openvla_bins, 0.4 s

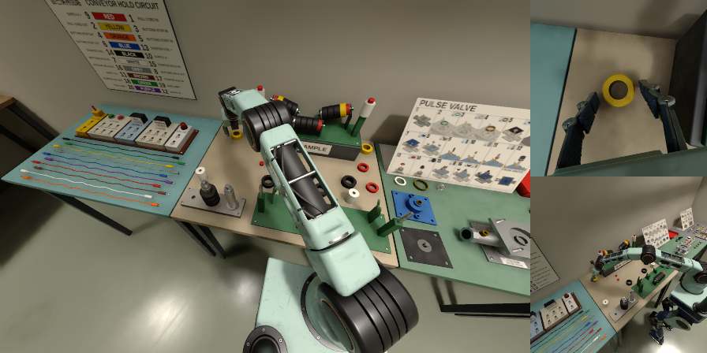R -151 -233 932, -8 19 98, 98 -17 11, 74. Base. Camera 658, 0 -59 -80

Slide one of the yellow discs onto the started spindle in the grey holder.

127 131 140 128 128 128 136 128 128 128
